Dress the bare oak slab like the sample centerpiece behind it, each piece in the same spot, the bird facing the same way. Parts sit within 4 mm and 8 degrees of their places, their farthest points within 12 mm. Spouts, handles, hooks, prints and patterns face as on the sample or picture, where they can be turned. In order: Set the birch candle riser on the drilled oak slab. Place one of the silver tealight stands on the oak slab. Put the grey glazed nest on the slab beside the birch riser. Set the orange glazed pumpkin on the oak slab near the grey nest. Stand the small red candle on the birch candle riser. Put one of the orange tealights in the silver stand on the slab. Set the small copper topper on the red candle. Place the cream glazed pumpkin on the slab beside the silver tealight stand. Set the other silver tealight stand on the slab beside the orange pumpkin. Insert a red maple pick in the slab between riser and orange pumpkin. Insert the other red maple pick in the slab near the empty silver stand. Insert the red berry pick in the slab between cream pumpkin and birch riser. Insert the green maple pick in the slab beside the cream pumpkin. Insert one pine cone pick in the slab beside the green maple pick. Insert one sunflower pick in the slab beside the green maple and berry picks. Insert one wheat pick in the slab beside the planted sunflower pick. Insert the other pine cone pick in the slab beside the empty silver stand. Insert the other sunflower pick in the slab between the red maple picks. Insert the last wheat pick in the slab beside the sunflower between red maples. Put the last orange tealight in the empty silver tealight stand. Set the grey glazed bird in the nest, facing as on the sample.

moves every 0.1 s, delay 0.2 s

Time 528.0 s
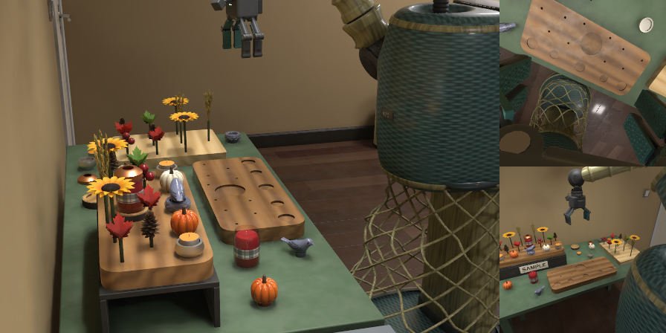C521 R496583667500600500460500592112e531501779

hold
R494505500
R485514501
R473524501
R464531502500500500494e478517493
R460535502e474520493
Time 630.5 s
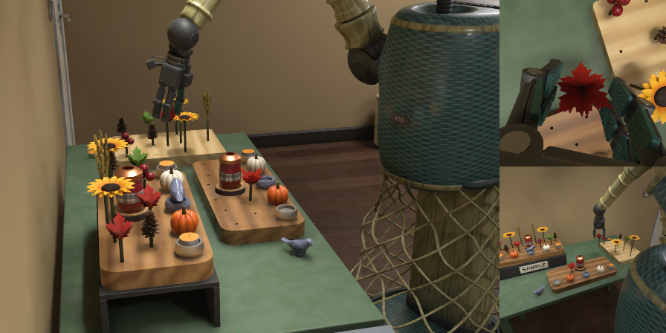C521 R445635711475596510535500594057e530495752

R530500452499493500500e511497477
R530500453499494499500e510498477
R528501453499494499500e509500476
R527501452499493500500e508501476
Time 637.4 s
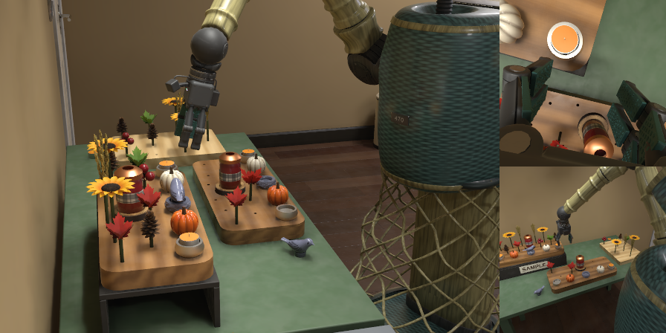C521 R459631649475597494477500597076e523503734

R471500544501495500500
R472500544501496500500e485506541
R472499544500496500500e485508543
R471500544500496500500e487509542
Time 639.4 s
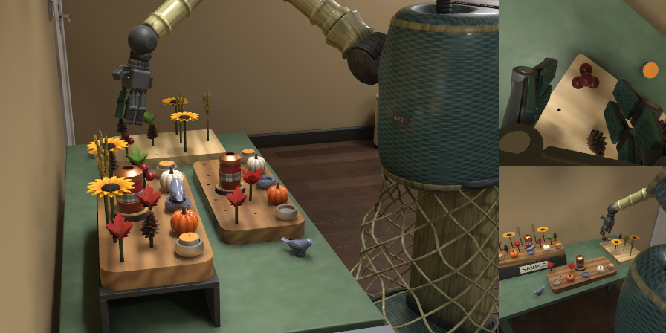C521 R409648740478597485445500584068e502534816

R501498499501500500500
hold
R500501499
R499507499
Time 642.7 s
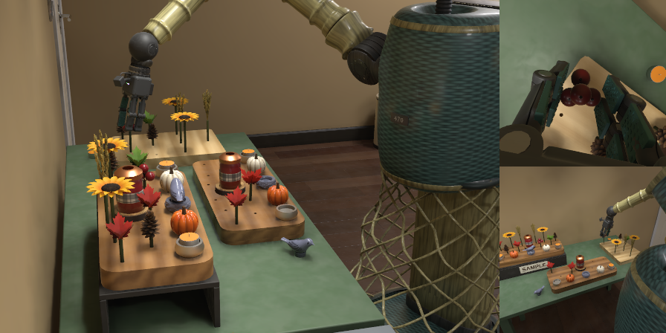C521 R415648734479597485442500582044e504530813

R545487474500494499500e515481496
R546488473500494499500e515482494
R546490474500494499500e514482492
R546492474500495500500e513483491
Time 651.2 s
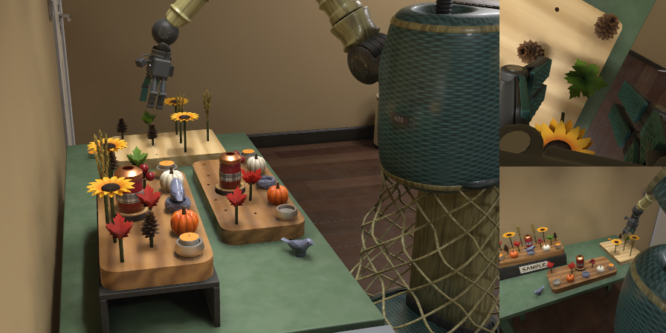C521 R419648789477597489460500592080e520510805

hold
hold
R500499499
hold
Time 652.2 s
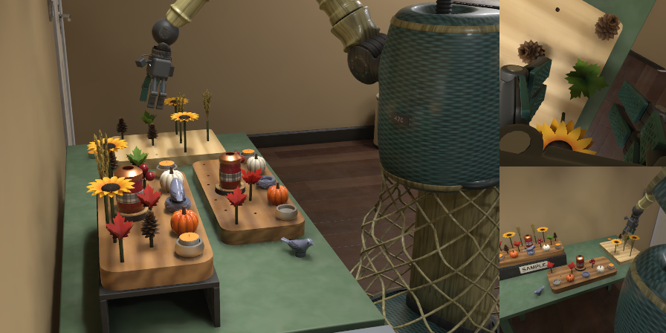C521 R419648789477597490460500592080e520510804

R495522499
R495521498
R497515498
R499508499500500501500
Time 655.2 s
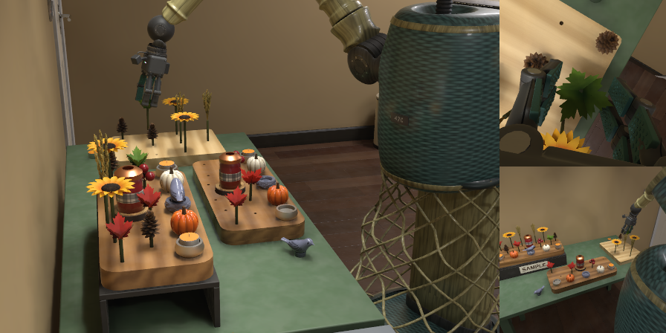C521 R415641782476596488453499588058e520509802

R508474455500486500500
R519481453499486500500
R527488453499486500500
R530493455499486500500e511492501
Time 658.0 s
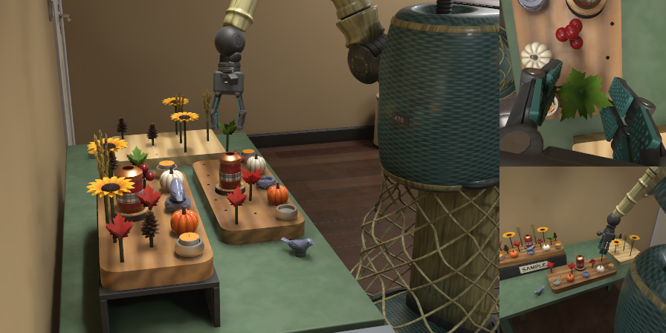C521 R485643711497597474401500512058e535494782

R501506499
R501513500
R501515500
R501513500
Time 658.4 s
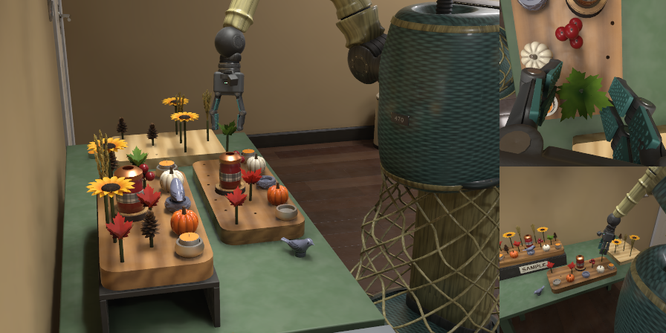C521 R485645711497597474401500512058e533494780

R501510498
R501507497
R500505498
R500504500
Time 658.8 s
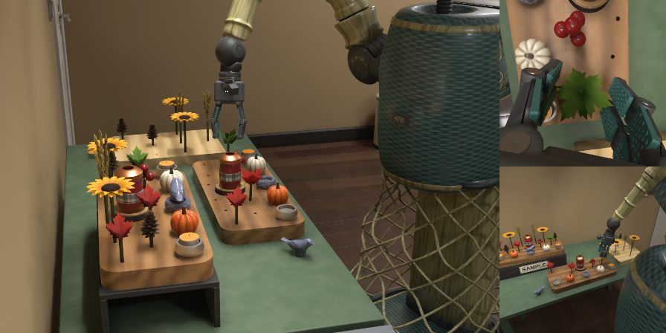C521 R485651711497597474401500512058e529496778

hold
hold
hold
hold
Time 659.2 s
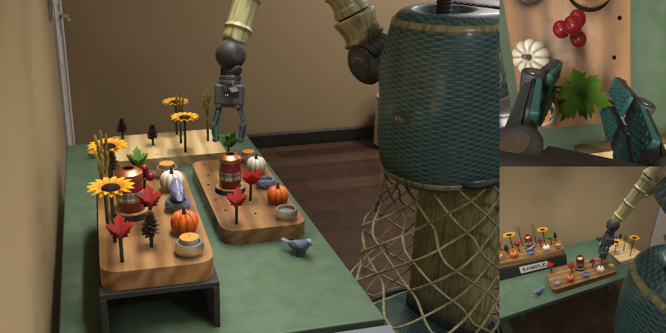C521 R485652710497597474401500512058e528497777

R501505500
R501511500
R500513500
R500511500
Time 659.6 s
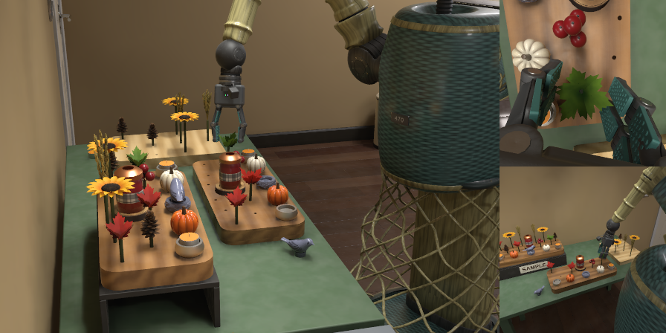C521 R485654711497597474401500512058e527498776

R500506500
R501503500500500500519
hold
hold
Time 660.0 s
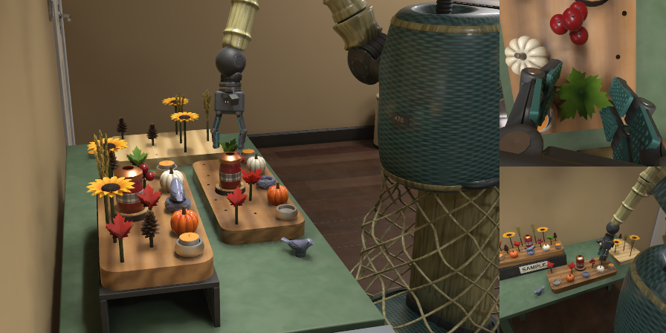C521 R485657711497597474401500512058e524499775

R500500499
R500497499
R500486500
R499473501
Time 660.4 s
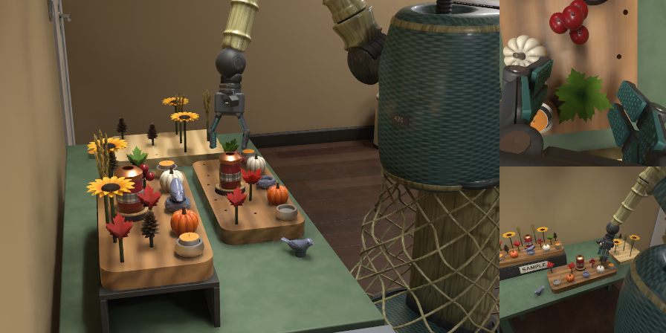C521 R485658710497597474401500512077e524499774

R493461507500503500500
R486456513500507500496e535484519
R479463519500509500500e535481496
R474473522501509500500e531481472
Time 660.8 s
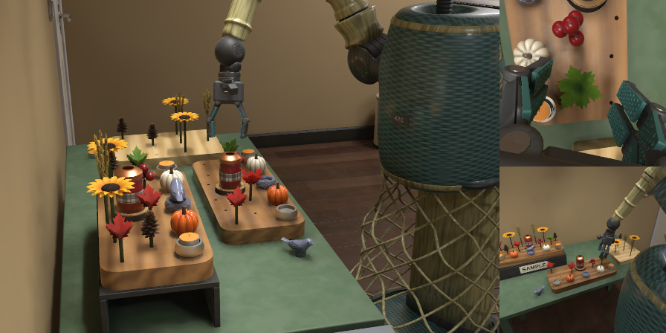C521 R483645713496596474401500515077e536493782

R468480525501510500500e519488473
R463487531500511500500e505497490
R460493537500512500494e494503502
R459497538501512500500
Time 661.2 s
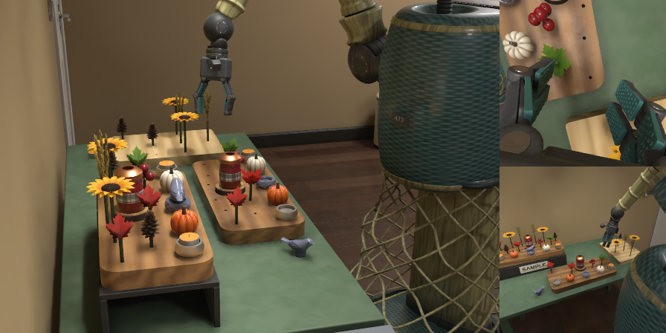C521 R471633723492597475404500529073e545488775

R459498536501511501500
R459499535501511501500
R459500537501512500496
R458502537501512500500
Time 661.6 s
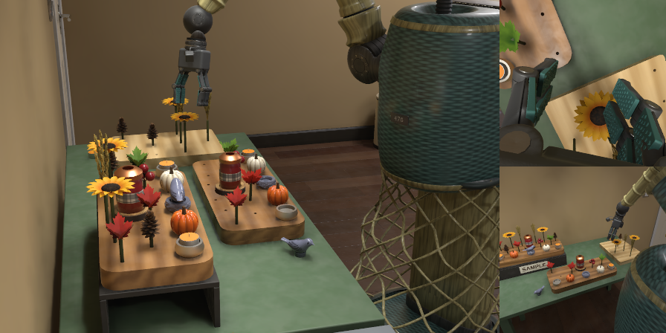C521 R452632739488596476411500545067e538491779

R458504536500511501495
R459505536500511501500
R460507537501512501500e476515500
R460510536501512501500e474516498
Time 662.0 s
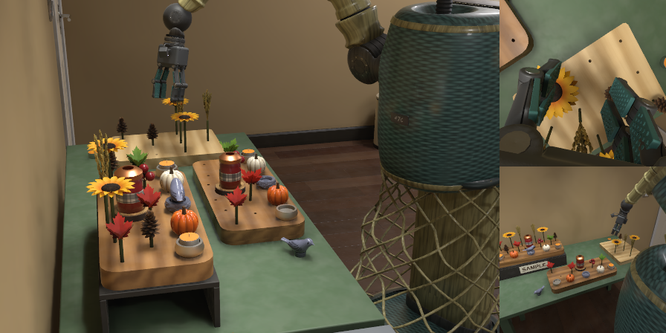C521 R434633755485597479420501560058e529497782

R460513534501511501500
R461517534501511501500
R462521535500512501500
R463522533500511501500
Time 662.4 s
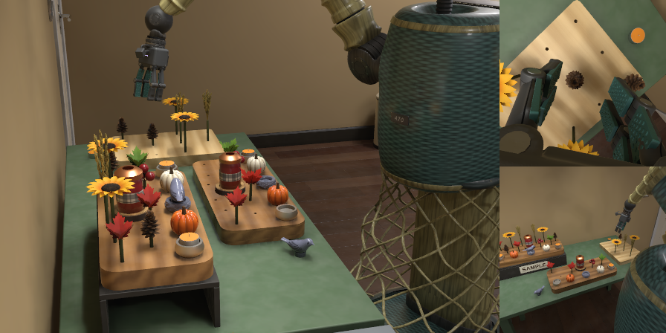C521 R416638771482597482432500573058e516506783

R469521526501509501500
R478520516501506501500
R488514506500504501500
R497506501
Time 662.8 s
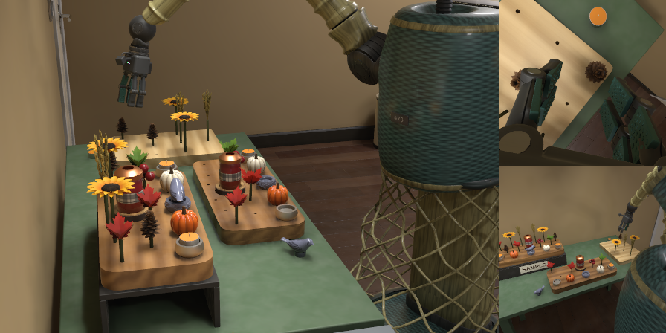C521 R401647784479597485443500582058e505516785

hold
hold
hold
hold
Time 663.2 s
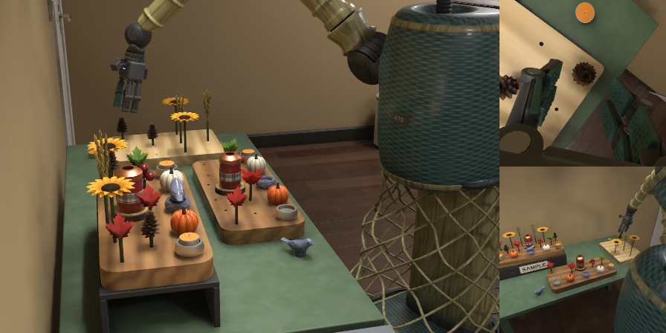C521 R399650785478596485445500584058e504518785

hold
R501498498
hold
hold
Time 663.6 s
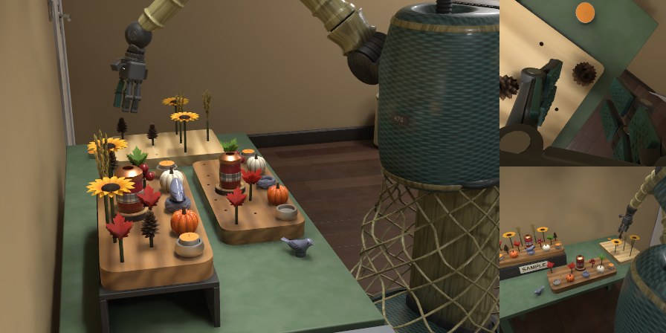C521 R399650785478596485445500584058e504517785

hold
R498510500
R496521499
R494528498
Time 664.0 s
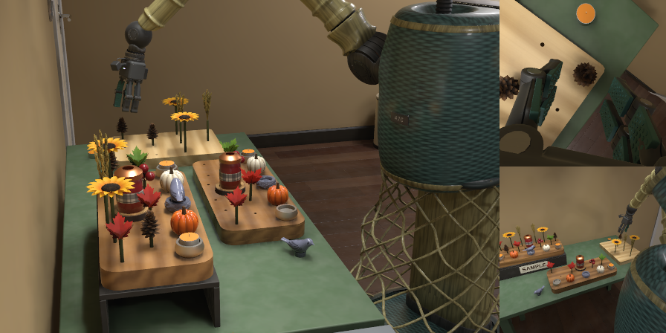C521 R399650785478596485445500584058e503518785

R494529497
R495525496
R496520496
R498512498
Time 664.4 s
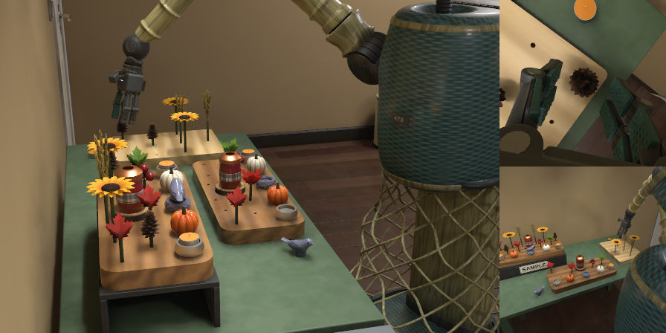C521 R396663784478597485445500584058e496526786

R500506499
hold
R501499499
R500499499500499500460
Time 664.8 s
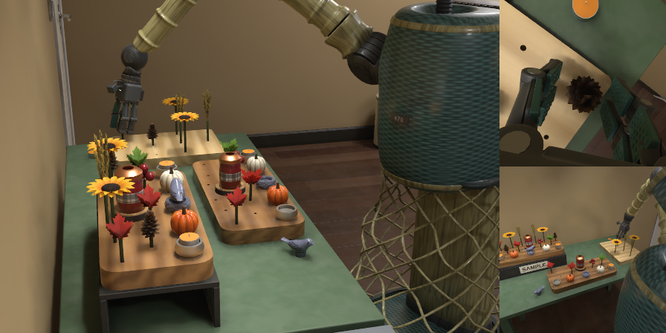C521 R395668783478597486445500584058e494529786

R500500500500499500460
R501500500500500500460
R501499500500500500490
R501499499501500500490
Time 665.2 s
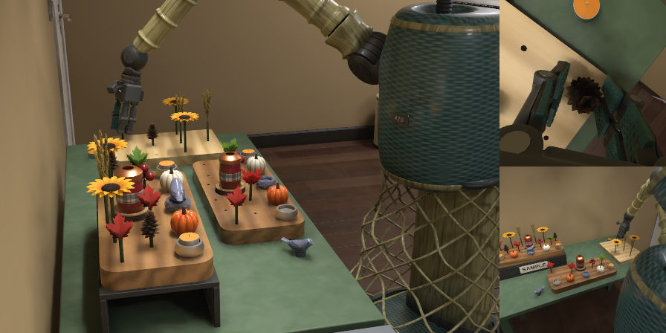C521 R395668783478596485445500583035e494529786

R501499499501500500490
R501499499500500500490
R501499500
hold
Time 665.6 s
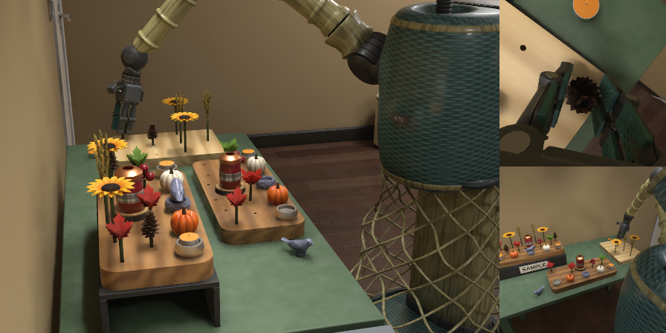C521 R395668783478597486445499583035e494529786

hold
hold
R501489499e503494494
R501479499
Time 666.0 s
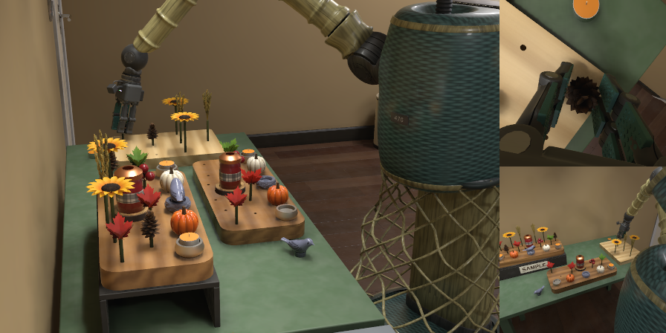C521 R395668783478597486445500583035e494529786

R502471494500501500500
R504470488500503500500
R507473473500505500500
R509478459501508500500
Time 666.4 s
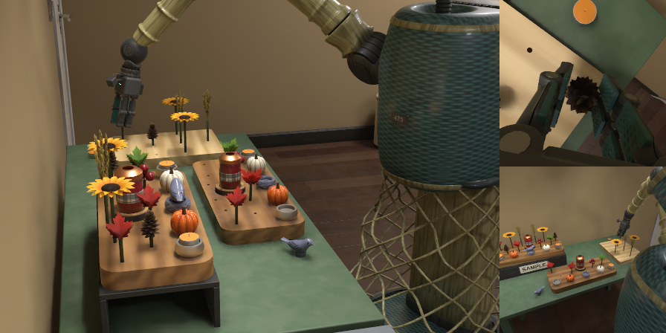C521 R395659782478596486446500584035e499522782

R511482453501509500500
R513483452500509500500
R517485453499510500500
R521487454500510500500
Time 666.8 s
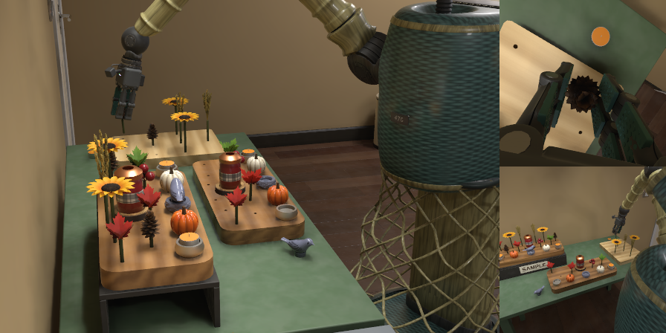C521 R400650764476597489456499590034e504514763

R526490456500509500500
R531492458500509499500e524487454
R534495461500510499500e526488455
R537498463500510500500e527489459
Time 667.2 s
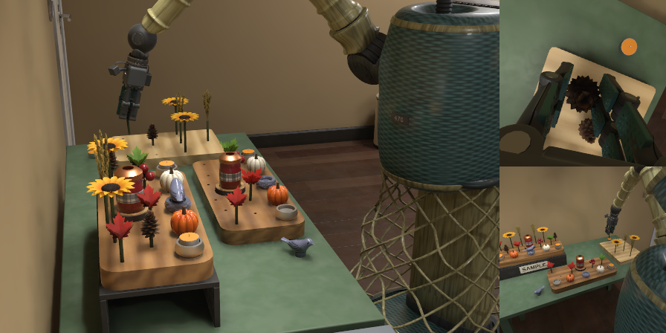C521 R410645745475596493470499595034e514507743

R540500467499509500500e529489463
R543501472499509500500e530490466
R546502477500510499500e532490469
R548504480500510499500e532491471
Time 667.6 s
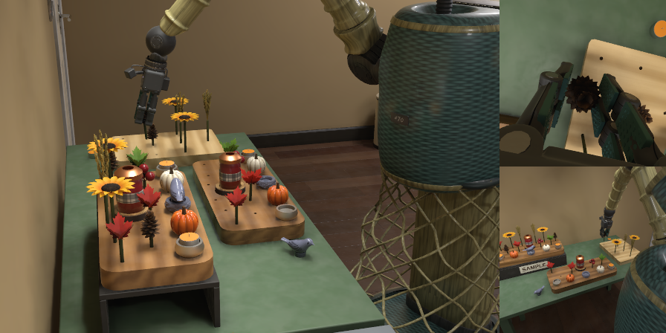C521 R427644729474596496484500599034e527502726

R549505484500509500500
R550506489500509500500
R550506492500509499500
R547507494500509499500
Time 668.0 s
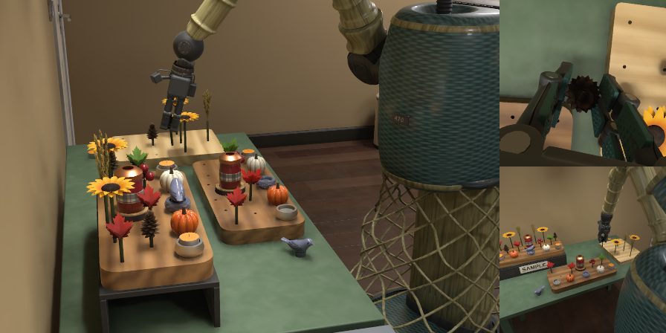C521 R448646722473596500499500600034e542498715

R535511496500506499500
R520513498500503499500
R507509499
hold
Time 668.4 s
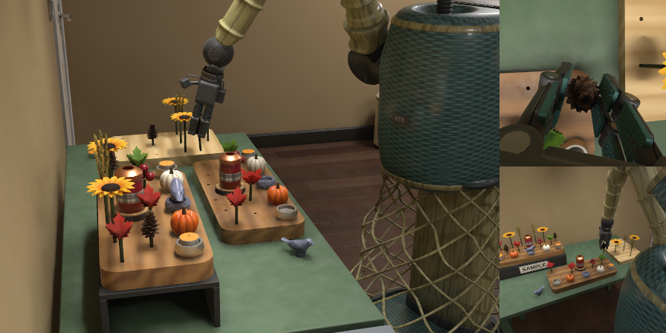C521 R466650719474596503510500599034e549497710

R501499500500501500500
hold
R500500500500500500500
hold
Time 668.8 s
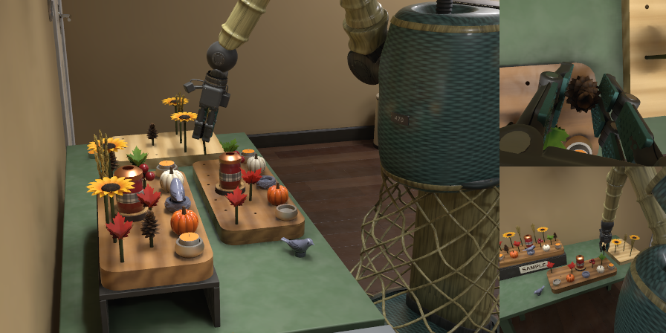C521 R467652719474597503512500599034e549497710

hold
hold
R500500500
hold
hold
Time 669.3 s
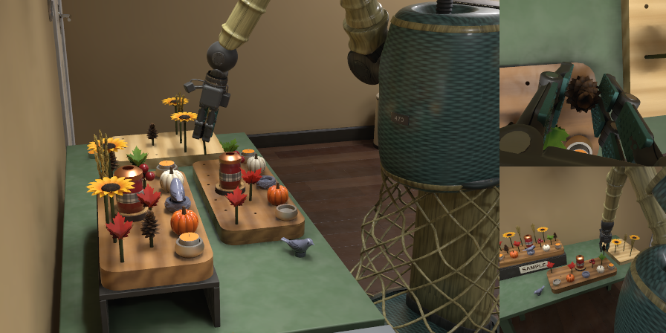C521 R467652719474597503511500599034e549497710

hold
R501506500499500503500
R502512500498500505500
R502514500498500505500
